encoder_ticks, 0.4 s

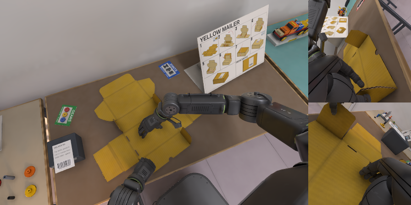R joints 40 26 -64 85 68 -54 -37, 468 -13 18, 0 0 -100, 17 99 0, 81, tips 13 -9 104, 18 87 105, 3 87 105, -10 88 102, -23 85 87. L joints 4 50 -45 128 40 -45 -30, 348 98 62, 32 -3 -95, -18 98 -9, 6, tips 13 -26 104, 13 -53 105, 5 -36 62, -8 -34 56, -18 -33 50. Torso joints 773. Base. Camera 245 107 793, 39 -25 -89, -58 -81 -3
2501,2343,1315,3018,2819,1433,1624,81,13,-9,104,18,87,105,3,87,105,-10,88,102,-23,85,87,2099,2621,1538,3510,2503,1534,1703,6,13,-26,104,13,-53,105,5,-36,62,-8,-34,56,-18,-33,50,773,0,0,2048

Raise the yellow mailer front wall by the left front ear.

2495,2332,1313,2987,2825,1447,1600,81,13,-9,104,18,87,105,3,88,105,-10,88,102,-23,86,87,2092,2613,1542,3497,2507,1538,1689,7,13,-25,104,12,-53,106,5,-37,62,-8,-34,56,-18,-33,50,772,0,0,2048
